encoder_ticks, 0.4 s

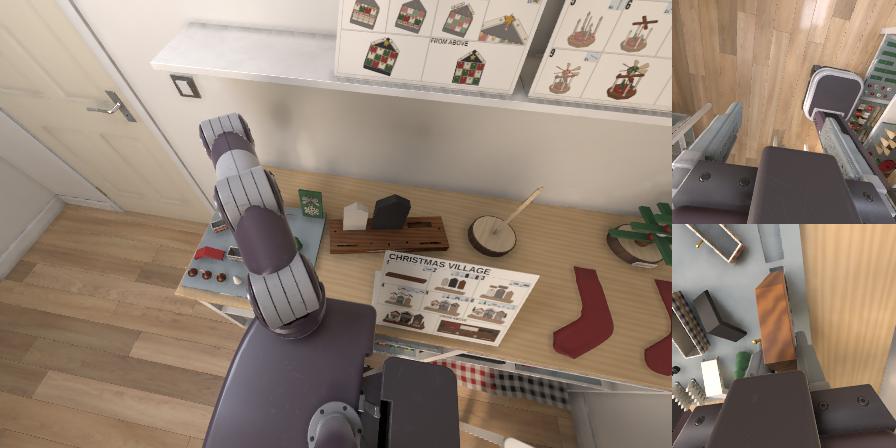R joints 55 62 16 63 -3 36 -52, 347 -613 181, 0 -6 -100, -1 -100 6, 28. L joints 48 19 21 107 0 33 -48, 301 453 340, 0 0 -100, 0 -100 0, 94. Torso joints 882. Base. Head -80 59. Camera -45 -69 962, 9 -51 -86, -98 -17 0
2676,2758,2234,2762,2011,2453,1454,28,2593,2266,2292,3261,2048,2421,1503,94,882,0,0,2048,1138,2719

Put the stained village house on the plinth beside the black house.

2755,2599,2317,2940,2020,2353,1327,22,2594,2266,2292,3261,2048,2421,1502,94,882,0,0,2048,1138,2719
